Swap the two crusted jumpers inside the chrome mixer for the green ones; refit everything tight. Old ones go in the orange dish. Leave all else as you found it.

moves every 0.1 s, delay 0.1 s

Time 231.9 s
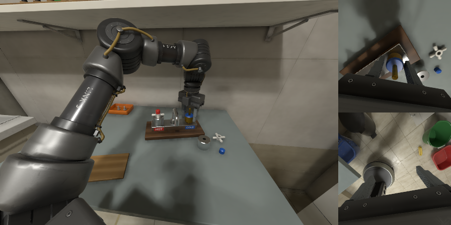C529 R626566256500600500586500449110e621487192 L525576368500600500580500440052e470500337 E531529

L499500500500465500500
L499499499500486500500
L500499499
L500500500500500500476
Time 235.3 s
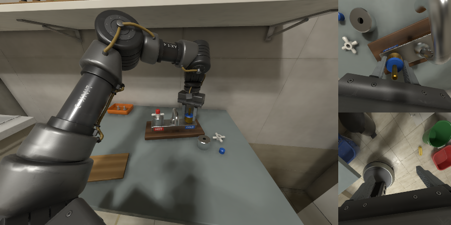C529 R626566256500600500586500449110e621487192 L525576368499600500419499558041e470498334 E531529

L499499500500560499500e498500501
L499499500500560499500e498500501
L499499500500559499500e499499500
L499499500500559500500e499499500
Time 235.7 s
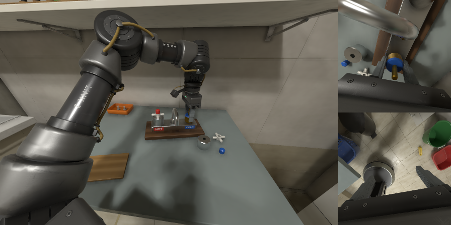C529 R626566256500600500586500449110e621487192 L525576368500600500488500599041e470498334 E531529

L499499500500560500500e500500500
L499499500500560500500e500500500
L499499500500560500500
L499499500500559500500
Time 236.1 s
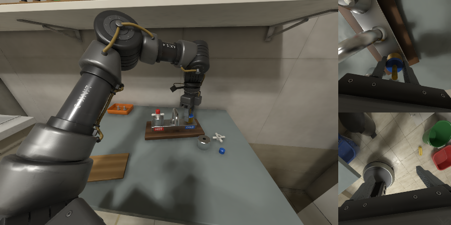C529 R626566256500600500586500449110e621487192 L525576368500600500573500568041e470497334 E531529

L499499500501556500500e502492492
L499499500501536500500
L499498500500511500510
L499498500500479500500
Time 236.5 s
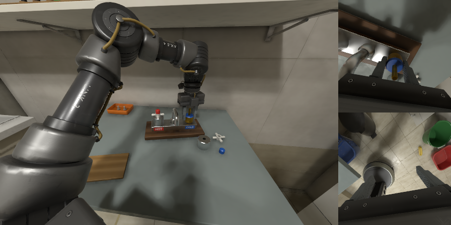C529 R626566256500600500586500449110e621487192 L525576368500600500598500522041e471495332 E531529

L499498500500455500500
L500500500500443500500
L500501500500441500500
L500501500500441500500
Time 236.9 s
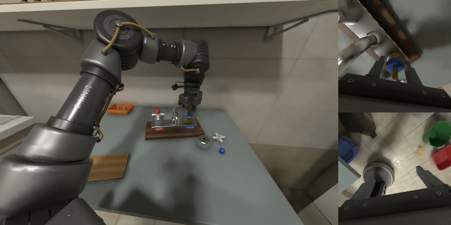C529 R626566256500600500586500449110e621487192 L525576368500600500567500574051e470498334 E531529

L500500499500441500500e499505505
L500500499499440500500e500502502
L500500500500441500500e501500500
L500500500500442500500e501499499
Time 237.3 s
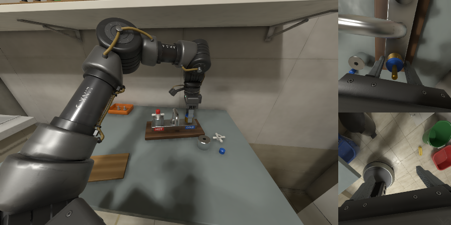C529 R626566256500600500586500449110e621487192 L525576368500600500490500599051e470500337 E531529

L500500500500441500500e500500500
L500500500499441500500e500500500
L500500500499440500500e500500500
L500500500500440500500
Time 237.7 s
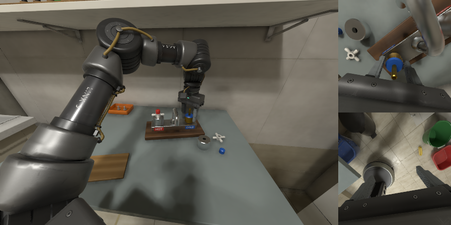C529 R626566256500600500586500449110e621487192 L525576368500600500420500560051e470501337 E531529

L500499500500440500500e500500500
L500500500500441500500e501498498
L499500499499441501500e501498498
L500500499499441500500e501500500
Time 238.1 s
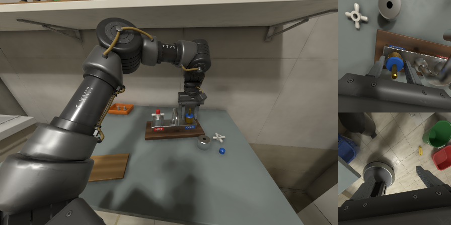C529 R626566256500600500586500449110e621487192 L525576368500600500404500470051e470500337 E531529

L500500500500441500500e500501501
L499500500500441500500e500500500
L499500500500441500500e500498499
L500500500500441500500e501500500
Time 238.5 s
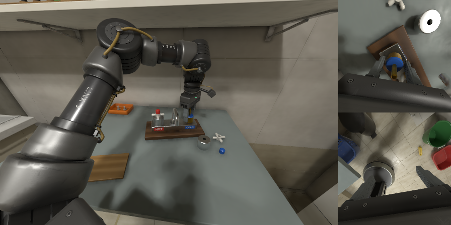C529 R626566256500600500586500449110e621487192 L525576368500600500448500414051e470501337 E531529

L500499500500441500500e501500500
L500500500499441500500e500500500
L500500500499440500500e500501501
L500500500500441500500e500501500
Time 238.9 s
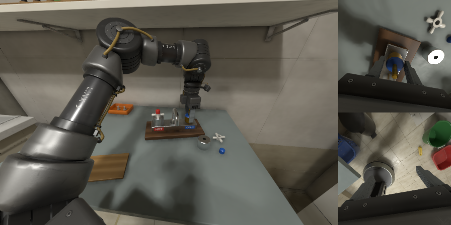C529 R626566256500600500586500449110e621487192 L525576368500600500528500404051e470500337 E531529

L500500500500445500500
L500500500500464500500
hold
L500500500500497500500
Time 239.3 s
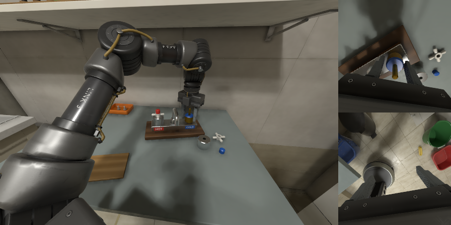C529 R626565256500600500586500449110e621487192 L525576368500600500580500439051e470502338 E531529

L500499500500500500476
hold
hold
hold
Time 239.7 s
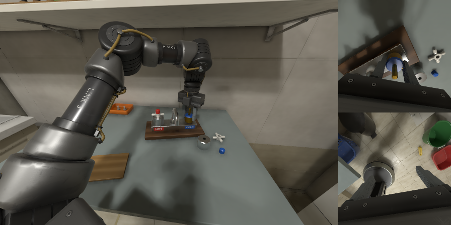C529 R626566256500600500586500449110e621487192 L525576368500600500580500440041e470502338 E531529

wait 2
L499500500500523500500e500493495
L499500500500546500500
L499500500500559500500
L499500500500560500500
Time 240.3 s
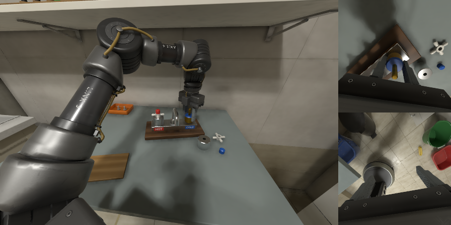C529 R626566256500600500586500449110e621487192 L525576368500600500559500419041e470500336 E531529

L499500500500559500500e500495495
L499500500500560500500e499498498
L499500500500560500500e499500500
L499500500500559499500e499500500
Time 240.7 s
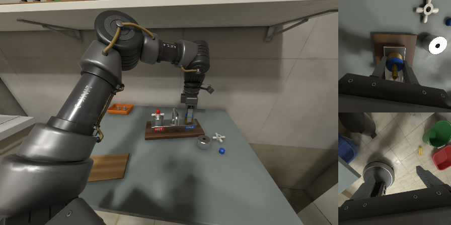C529 R626566256500600500586500449110e621487192 L525576368500600500479500402041e470498334 E531529

L499500500500559499500e499500500
L499500500501560499500e498501502
L499500500501560499500
L499500500501559499500e498500501
